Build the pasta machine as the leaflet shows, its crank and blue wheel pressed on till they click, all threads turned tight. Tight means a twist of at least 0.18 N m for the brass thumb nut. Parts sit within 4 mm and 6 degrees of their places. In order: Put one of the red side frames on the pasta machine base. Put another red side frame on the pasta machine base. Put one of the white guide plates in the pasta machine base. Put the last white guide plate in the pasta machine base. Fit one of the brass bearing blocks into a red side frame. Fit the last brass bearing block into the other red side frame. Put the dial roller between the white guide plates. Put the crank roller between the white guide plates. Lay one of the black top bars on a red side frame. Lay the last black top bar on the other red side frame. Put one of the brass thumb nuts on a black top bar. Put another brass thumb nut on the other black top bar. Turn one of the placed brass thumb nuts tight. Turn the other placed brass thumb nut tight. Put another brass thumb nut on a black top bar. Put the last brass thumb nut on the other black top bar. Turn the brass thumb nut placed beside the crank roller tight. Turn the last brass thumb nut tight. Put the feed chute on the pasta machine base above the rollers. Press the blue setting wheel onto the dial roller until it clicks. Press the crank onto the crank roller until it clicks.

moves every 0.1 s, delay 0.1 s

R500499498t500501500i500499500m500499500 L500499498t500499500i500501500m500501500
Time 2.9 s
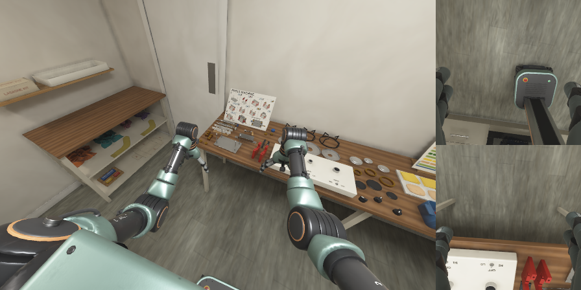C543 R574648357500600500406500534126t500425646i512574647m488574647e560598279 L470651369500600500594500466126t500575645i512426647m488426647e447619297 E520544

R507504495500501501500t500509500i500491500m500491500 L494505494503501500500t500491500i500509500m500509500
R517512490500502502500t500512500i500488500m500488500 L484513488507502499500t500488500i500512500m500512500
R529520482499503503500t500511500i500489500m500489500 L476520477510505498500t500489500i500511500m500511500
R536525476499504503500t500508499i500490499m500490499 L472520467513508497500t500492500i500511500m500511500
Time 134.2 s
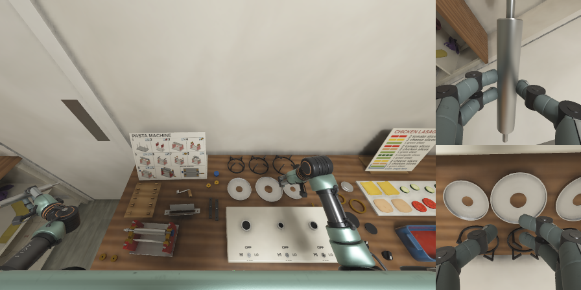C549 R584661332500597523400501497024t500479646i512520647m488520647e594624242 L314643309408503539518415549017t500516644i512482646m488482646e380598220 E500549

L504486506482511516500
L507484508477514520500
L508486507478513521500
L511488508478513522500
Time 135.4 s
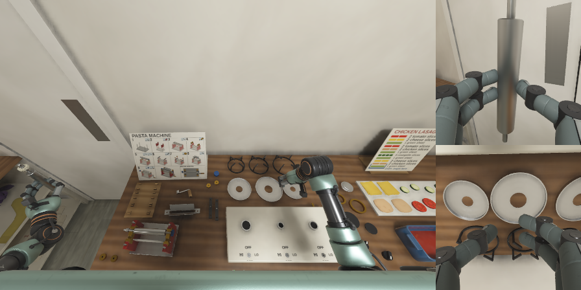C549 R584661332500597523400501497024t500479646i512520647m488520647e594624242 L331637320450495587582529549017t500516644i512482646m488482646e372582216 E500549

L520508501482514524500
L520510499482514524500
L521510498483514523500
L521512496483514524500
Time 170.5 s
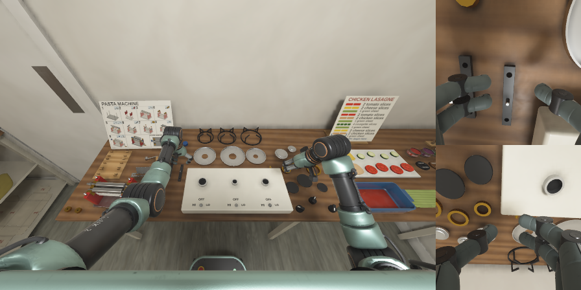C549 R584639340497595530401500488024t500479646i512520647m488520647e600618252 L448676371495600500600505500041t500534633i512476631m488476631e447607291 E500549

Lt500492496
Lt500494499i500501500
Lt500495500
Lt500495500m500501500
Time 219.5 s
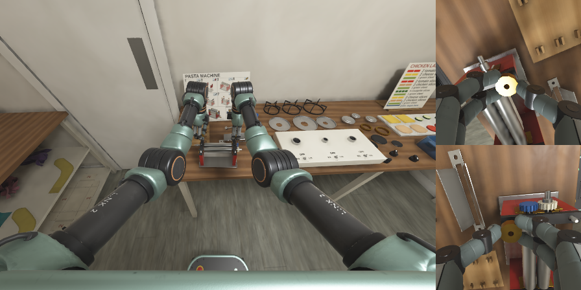C549 R523630381498600500496500400015t500484645i512515646m488518647e540585304 L482630381499600499542501591014t500516645i512483646m488486646e465583304 E500549

R501501498i500490497m500482492 L500500499
R500501498 L500501498
R500501498 L500501498
R500502498 L500501498
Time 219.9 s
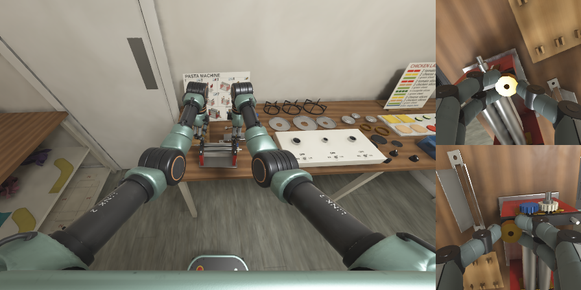C549 R523631381498600500496500400015t500484645i512516646m488517646e540585304 L482631381499600499542501591014t500516645i512483646m488486646e465583304 E500549

R500502498 L500501498
R500501498
L500501498
R500500499
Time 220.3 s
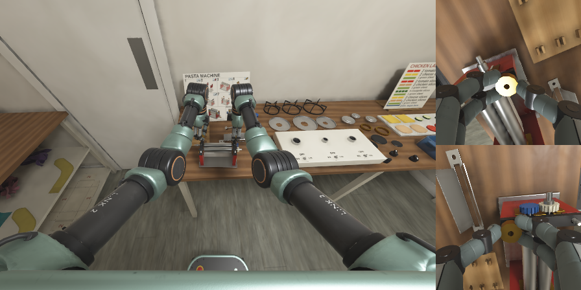C549 R523632381498600500496500400015t500484645i512516646m488517646e540585304 L482632381499600499542501591014t500516645i512483646m488486646e465583304 E500549

hold
hold
hold
R500500498 L500500498
R500501498 L499502498
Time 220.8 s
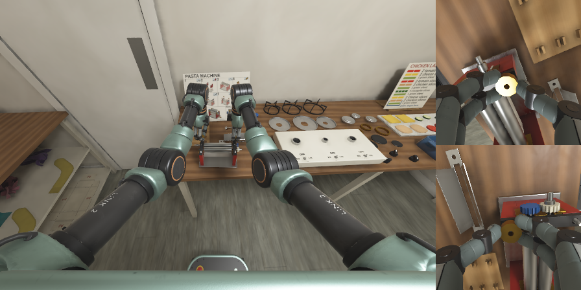C549 R523632381498600500496500400015t500484645i512516646m488517646e540585304 L482632381499600499542501591014t500516645i512483646m488486646e465583304 E500549

R500502498 L499502498
R500501498 L500501498
Rt500518492i500488495 L500500498
Rt500520491i500487495m500480492
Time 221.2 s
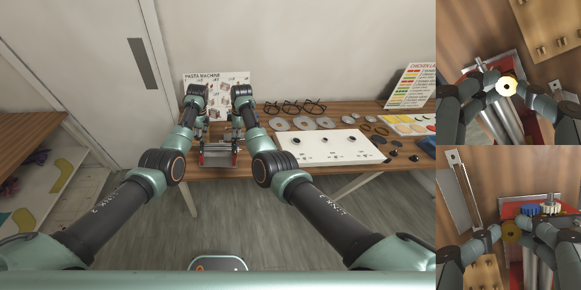C549 R523633381498600500496500400015t500484645i512515646m488517646e540585304 L482633381499600499542501591015t500516645i512483646m488486646e465584304 E500549

Rt500523489i500485494m500478490
Rt500524488i500485494m500477490
L500499499501504500500
L500499499501524500500
L500499498501545500500
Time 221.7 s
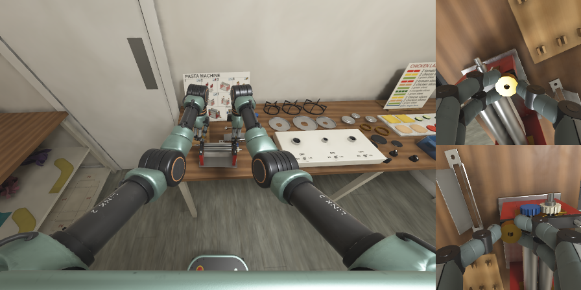C549 R523633382498600500496500400014t500484645i512515646m488517646e540585304 L482633381499600500553501585014t500516645i512483646m488486646e465584304 E500549

L500499498500557500500
L500499498500559500500
L500499498500557500500
R500500498500503500500 L500499498501558500500
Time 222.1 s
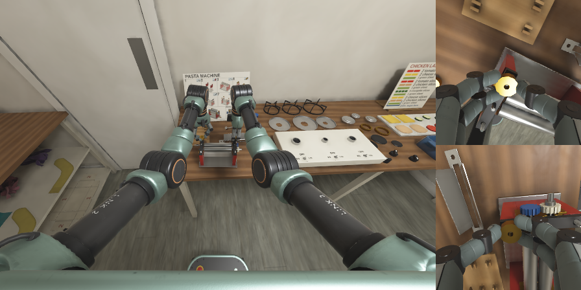C549 R523633382498600500496500400014t500484645i512515646m488517646e540585304 L482633381499600500598501520014t500516645i512484646m488486646e465585303 E500549

R500500498500523500500 L500499498500559500500
R501500498500544500500 L500499498500559500500
R501500498500555500500 L500499498500558500500
R501500498500559500500 L500499498500559500500
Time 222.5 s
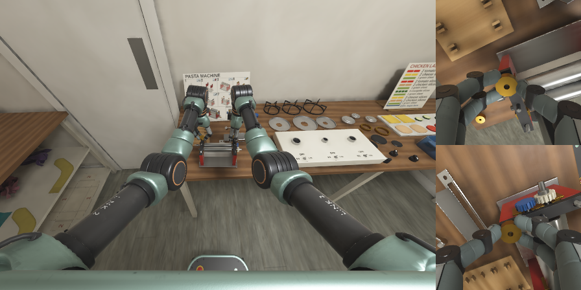C549 R523633381499600501447500415014t500484645i512515646m488517646e540586303 L482633381499600502579502439014t500516645i512484646m488486646e465587303 E500549

R500500498500559500500 L500499498500558500500
R500500498500558500500 L500499498500558500500
R500500498500558500500 L500499498500558500500
R500500498500560500500 L500499499500559500500
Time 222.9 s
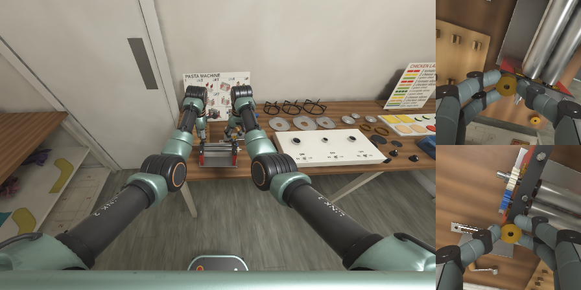C549 R523633381499600501402499481014t500484645i512515646m488517646e540587303 L481633381500600502509502400014t500516645i512484646m488486646e465588302 E500549

R501500499501559500500 L500499499499559500500
R501500499501559500500 L500499499499559500500
R501500499500560500500 L501499499500559500500
R501500499500560500500 L501499498500559500500
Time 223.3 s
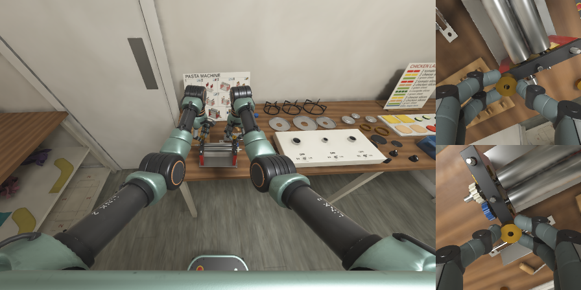C549 R523633380500600501420499560014t500484645i512515646m488517646e539588302 L481633381501600501432501427014t500516645i512484646m488486646e465586303 E500549

R501500499500560500500 L501499498500560500500
R501500499500559500500 L501499499500559501500
R501500499500559500500 L501499499500559501500
R502500499500559500500 L501498498500558501500
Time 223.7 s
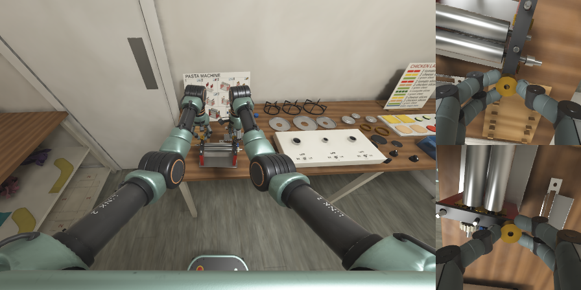C549 R522633380501600500491500600014t500484645i512515646m488517646e539587302 L481633381501600500400501502014t500516645i512484646m488486646e464585304 E500549

R502500499500559500500 L501498498500559500500
R502500499500560499500 L501498498500559500500
R502500499500559499500 L501498498500558501500
R502500499500559500500 L501498498500558501500
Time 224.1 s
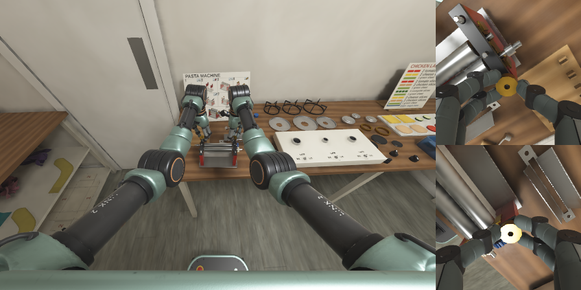C549 R522633380501600500569500572014t500484645i512515646m488517646e539585303 L482633381500600499436501576014t500516645i512484646m488486646e465584304 E500549

R502500499500558500500 L501498498500558500500
R502500499500560500500 L501498498500555500500
R502500498500560500500 L500498498500536500500
R502500498500559500500
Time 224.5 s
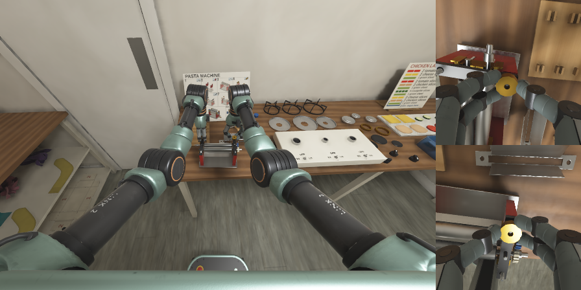C549 R522633381500600499600500497014t500484645i512515646m488517646e539584304 L482633381499600499501501600014t500516645i512484646m488486646e465583304 E500549

R502500498500558500500
R502500498500558500500
R502500498500560500500 L500498499501500500500
R502500498500556500500
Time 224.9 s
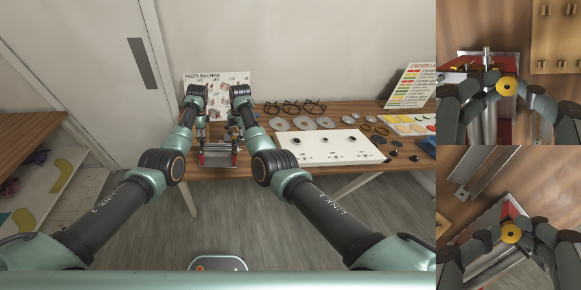C549 R522633381499600499566500425014t500484645i512515646m488517646e540584304 L482633381499600499503501600014t500516645i512484646m488486646e465584304 E500549

R501500498500536500500
R501500498500513500500
hold
R500499498500500500500
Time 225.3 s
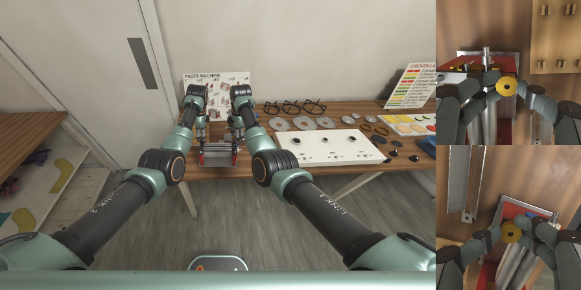C549 R523633382499600499538500408014t500484645i512515646m488517646e540584304 L482633381499600499503501600014t500516645i512484646m488486646e465584304 E500549

R500500498t500518492i500489496m500482493 Lt500483493i500517493m500513495
R500500498500496500500t500506498i500496499m500494498 Lt500494498i500506498m500505498
R500500498500489500500t500499500i500501500m500501500 Lt500501500i500499500m500499500
R499499498500471500500t500498500i500502500m500502500 Lt500502500i500498500m500498500
R499499497501453500500t500498500i500503500m500503500 Lt500503500i500497500m500497500
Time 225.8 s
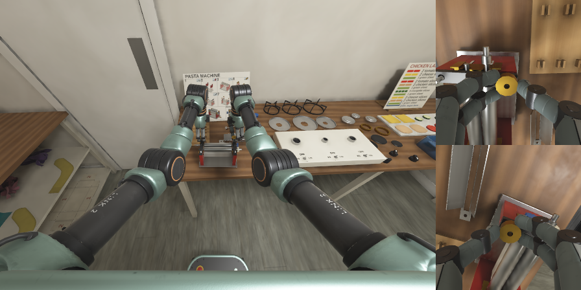C549 R523633382499600499555500416019t500482646i512516646m488519646e540584304 L482633382499600499503501600019t500518645i512481646m488484647e465583304 E500549

R499499497501443500500t500497500i500504500m500504500 Lt500503500m500497500
R499498497501442500500t500498499m500503500 L499499497500499500500i500498500
R500497497501442499500m500501500 L499499497500496500500
R500497497501441500500t500498500i500502500 L500500497500489500500i500500499m500497500
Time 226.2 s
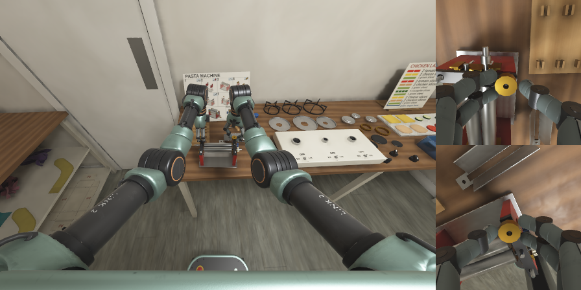C549 R522633381500600500599500483025t500479645i512520646m488522646e539585303 L482633381499600499500501600024t500521645i512479646m488481647e465584304 E500549

R500497497500443500500 L500499498500471500500t500501500i500501500
R501497498500443500500 L499498498500453500500i500500501
R501498498501445500500i500501500 L498498498501443500500t500501500i500499501
R501499498501445500500 L499498497501441500500t500501500
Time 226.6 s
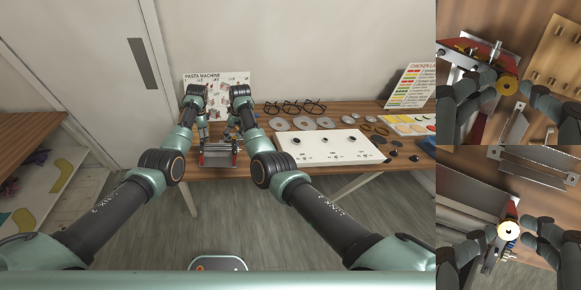C549 R523633381500600500580500560027t500478646i512521646m488522646e539586303 L481633381500600499445500583026t500522645i512478647m488479647e464584304 E500549

R500499497500445500500 L500498497500441500500
R500499497500445500500 L500498497500441500500
R501499498500445500500 L499498497501441500500
R501499499500444500500 L499498497501440500500
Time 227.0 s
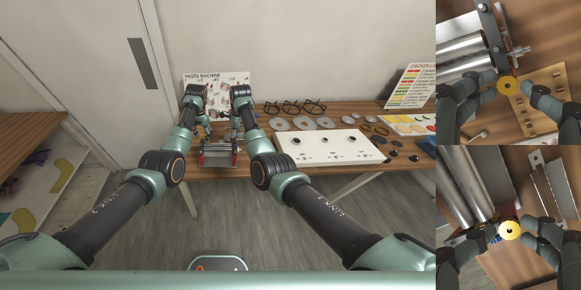C549 R523633380500600500514500599027t500478646i512522646m488522646e539587303 L481633381500600500401500514027t500523645i512478647m488478647e465585303 E500549

R501499499500444500500 L500497497500440500500
R501499498500445500500 L500498497500441500500
R501499498500446499500 L501499498500442500500
R501498499501444499500 L501499498500440500500
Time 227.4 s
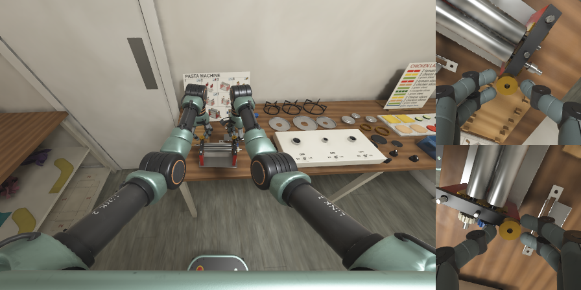C549 R523633380500600500439500579027t500478646i512522646m488522646e539586303 L481632381500600500424500435027t500523645i512478647m488478647e465586303 E500549

R500498499500445500500 L501498498500440500500
R500499499500445500500 L500499498500440500500
R501499499500445500500 L500499498501441500500
R501499499500444500500 L500499498501440500500
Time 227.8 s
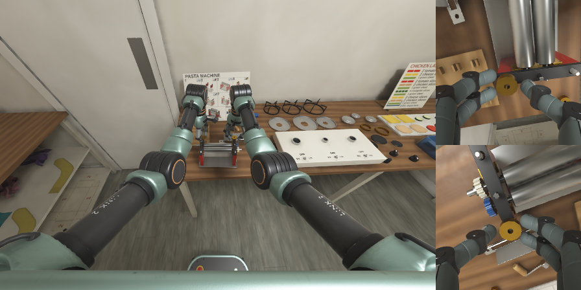C549 R523633381500600500401500512027t500478646i512522646m488522646e539586303 L481632380500600500500500400027t500523645i512478647m488478647e465586303 E500549

R500498499500445500500 L501499498500441500500
R500498499500445500500 L501499499500441500500
R500499499500444500500 L500499499500440500500
R500499499500445500500 L500499499501441500500
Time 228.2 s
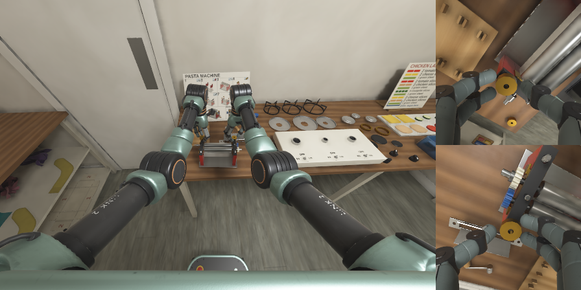C549 R523633381500600500422500437027t500478646i512522646m488522646e539585303 L482632381500600500575500434027t500523645i512478647m488478647e465585303 E500549

R499499499501445500500 L500499499501441500500
R499499499501445500500 L501499499500440500500
R499499498500447500500 L500498499500440499500
R500499498500464500500 L499498499501440500500
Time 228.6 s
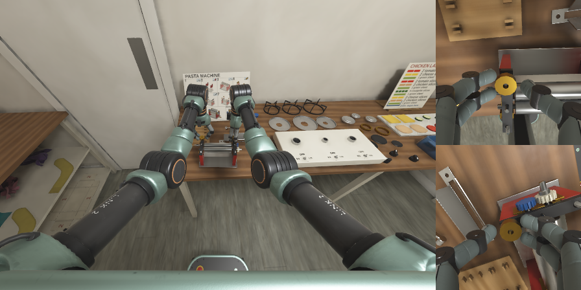C549 R523633381500600500488500401027t500478646i512522646m488522646e539585304 L482632381500600500599500513027t500523645i512478647m488478647e465585303 E500549

R500499498500485500500 L499499499500440500500
L500499499500440500500
L499498499500442500500
L499499498500458500500
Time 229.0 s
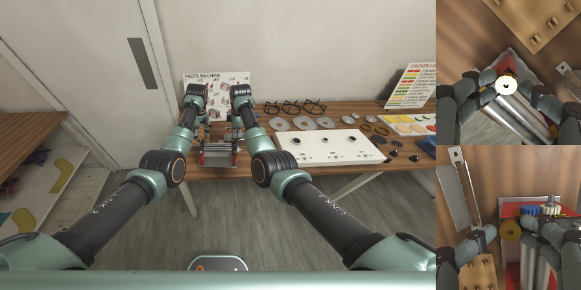C549 R523633381500600500502500400027t500478646i512522646m488522646e539585304 L482632381500600500556500583027t500523645i512478647m488478647e465585304 E500549

L499499498500479500500
hold
hold
Rt500502500i500499500m500499500 L500499498501501500500t500499500i500502500m500502500
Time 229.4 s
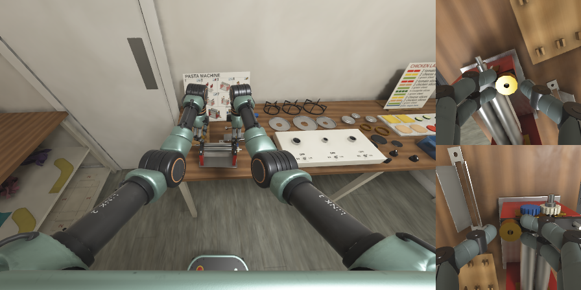C549 R523633381500600500501500400027t500478646i512522646m488522646e539585304 L482632381500600500539500592027t500523645i512478647m488478647e465584304 E500549

Rt500505500i500496500m500496500 L500500498501502500500t500495500i500506500m500505500
Rt500505500 L500499498500505500500m500505500
Rt500505500i500496500m500496500 L500499499500510500500t500495500i500506500m500505500
R500498498t500503500i500496500m500496500 L500498499500528500500t500495500i500506500m500505500
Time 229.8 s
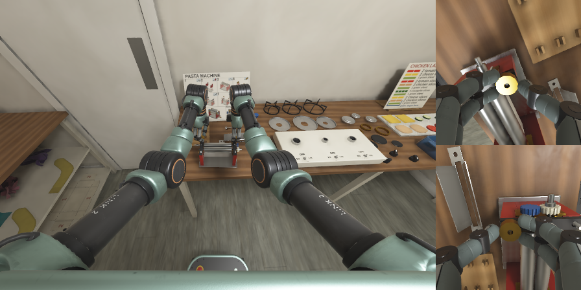C549 R523633381500600500501500400019t500482646i512518646m488518646e539585304 L482632381500600500546500589019t500519646i512482647m488482647e465585303 E500549

R500498498500501499500t500500499i500496500m500501500 L500499498500547500500t500496498i500504498m500504498
R499498498500504499500t500502499i500499500m500499500 L500499498500557500500t500489495i500510495m500510496
R500499498500508500500t500510496i500496498m500495498 L500499498500560500500t500481491i500516493m500516493
R500499498501523500500t500517493i500490496m500489496 L500498498500560500500t500480490i500517493m500516493
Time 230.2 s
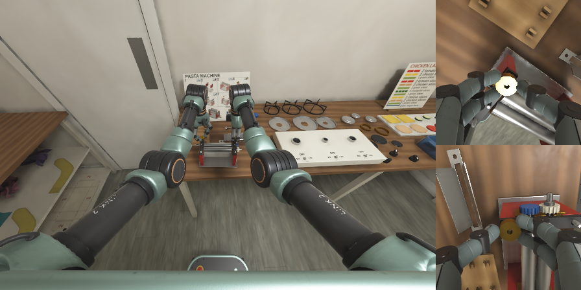C549 R523632381501600500496500400018t500482645i512517647m488518646e539585304 L482633381500600500594500534016t500517645i512484646m488484646e465585303 E500549

R500499498501541500500t500514495i500491497m500491497 L500498498501560500500t500480491m500516494
R500498497500551500500t500515494i500490496m500489496 L500497498501559500500
R500498497500554501500t500515494i500489496 L500497498500559500500
R500498497500556501500t500518492i500488495m500487495 L500498498500560500500
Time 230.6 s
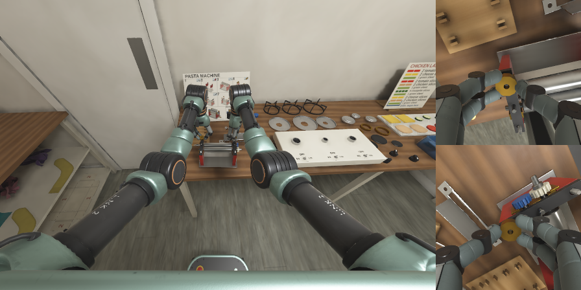C549 R523633381500600500435500424015t500484645i512516646m488516646e539585303 L482633381500600500587500451015t500516644i512485646m488484646e465586303 E500549

R500498497500555500500t500520491i500486495m500486495 L499497498501559500500
R500498497500556500500t500521490i500486494 L499497498501560500500
R500498497501556500500 L499497498500560500500
R499498497501556500500m500485494 L499497499500561500500
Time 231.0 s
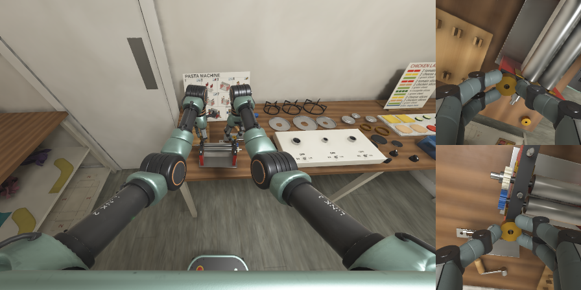C549 R523633380500600500400500493014t500484645i512516646m488516646e539586303 L481633380500600500521500402015t500516645i512485646m488484646e465586302 E500549

R499498498500556500500t500520491 L499497499500560500500
R499498498500555500500 L500497499500559500500
R499498498501555500500 L500497499500559500500
R499498498501556500500 L500497499500560500500
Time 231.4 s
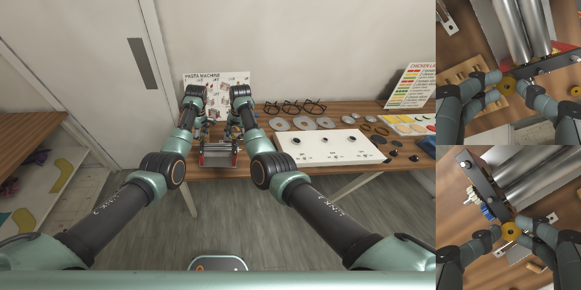C549 R523633380501600500426500567014t500484645i512516646m488516646e539587302 L481633381500600500440500420015t500517645i512485646m488485646e465586303 E500549

R499498499500555501500 L500497499500559500500
R500498499500554501500 L500497499500559500500
R500498499501555500500 L500497499501559500500
R500497499501555500500 L500497499501559500500
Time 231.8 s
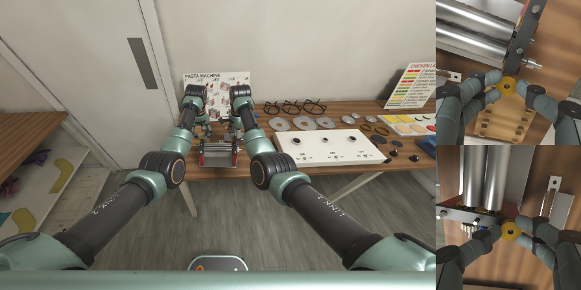C549 R523633380500600500496500600014t500484645i512515646m488516646e539587302 L481633381500600500400500493015t500517645i512485646m488485646e465586303 E500549

R500497499501555500500 L500497499500559500500
R500498499500556500500 L501497499500561501500
R500498499500556500500 L501497499500561501500
R501497499501556500500 L501497499500560500500
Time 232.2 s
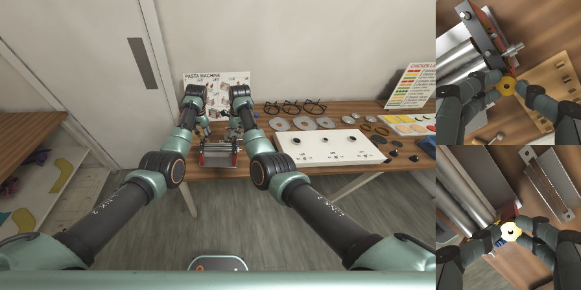C549 R522633380500600500568500574014t500484645i512516646m488516646e539586303 L481633381500600500429500571015t500516645i512485646m488485646e465585303 E500549

R501497499501555500500 L501497499500559500500
R501498499500556500500 L501497499501559500500
R501497499500556500500 L501497498501542500500
R501497499500558500500 L500497498500521500500
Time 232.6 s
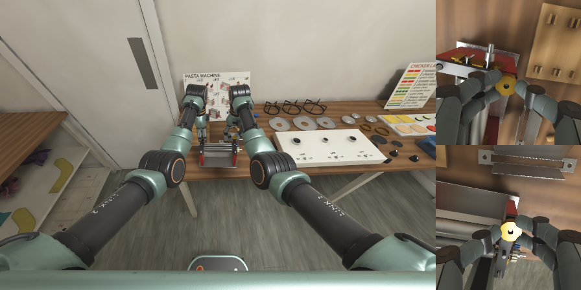C549 R522633381500600500600500493014t500484645i512516646m488516646e539585303 L482633381500600500501500600015t500516645i512485646m488484646e465585303 E500549

R501497499501559500500
R501497498501559500500 L500497498
R501497498500558500500 L500497498501499500500
R501497498500557500500
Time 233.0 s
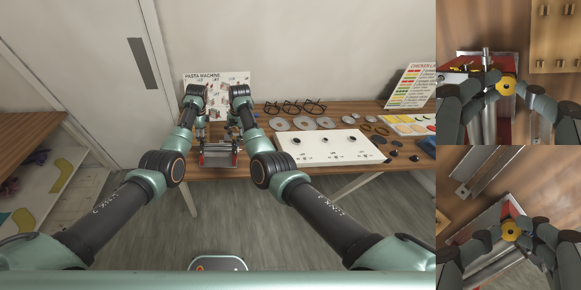C549 R522633381500600500570500428014t500484645i512516646m488516646e539585303 L482633381500600500502500600014t500516645i512485646m488484646e465585303 E500549

R501497498500542500500
R501497497500520500500
hold
hold
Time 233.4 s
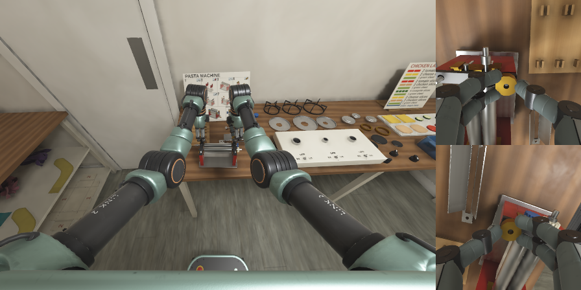C549 R523633381500600500538500407014t500484645i512515646m488516646e539585303 L482633381500600500502500600014t500516645i512485646m488484646e465585303 E500549

R500497497500496500500t500518492i500487495m500487495 Lt500483492i500514494m500515494
R500497497500489500500t500508497i500494498m500494498 Lt500492497i500507498m500507498
R500497497500470500500t500499500i500501500m500501500 Lt500501500i500499500m500499500
R500498497500452500500t500498500i500502500m500502500 Lt500502500i500498500m500498500
